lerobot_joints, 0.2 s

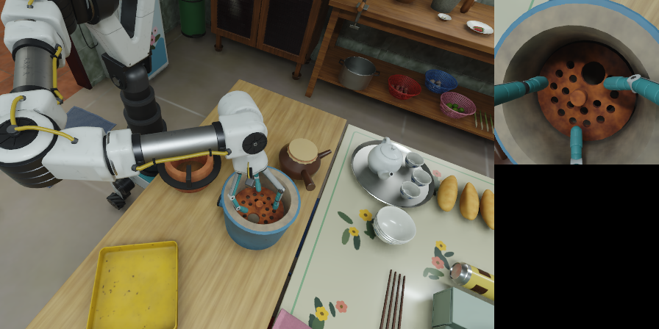R joints 84 45 -83 95 -109 78 46, 625 -162 863, 29 2 -96, -95 -7 -29, 75, tips 0 -46 199, 38 22 199, -37 21 199. Torso joints 319. Camera 750 -540 1539, -26 55 -80, 84 53 9
{"j1.pos": 83.6, "j2.pos": 45.4, "j3.pos": -83.3, "j4.pos": 94.6, "j5.pos": -109.2, "j6.pos": 78.2, "j7.pos": 45.9, "grip.pos": 43, "thumb_x.pos": 0.0, "thumb_y.pos": -45.6, "thumb_z.pos": 199.5, "index_x.pos": 37.9, "index_y.pos": 22.1, "index_z.pos": 199.2, "middle_x.pos": -37.3, "middle_y.pos": 21.1, "middle_z.pos": 199.2, "t1.pos": 319.0}

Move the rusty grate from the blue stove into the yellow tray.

{"j1.pos": 82.2, "j2.pos": 45.3, "j3.pos": -84.0, "j4.pos": 94.3, "j5.pos": -110.6, "j6.pos": 76.5, "j7.pos": 46.2, "grip.pos": 32, "thumb_x.pos": 0.0, "thumb_y.pos": -33.7, "thumb_z.pos": 199.5, "index_x.pos": 28.0, "index_y.pos": 16.2, "index_z.pos": 199.2, "middle_x.pos": -27.3, "middle_y.pos": 15.6, "middle_z.pos": 199.2, "t1.pos": 319.1}
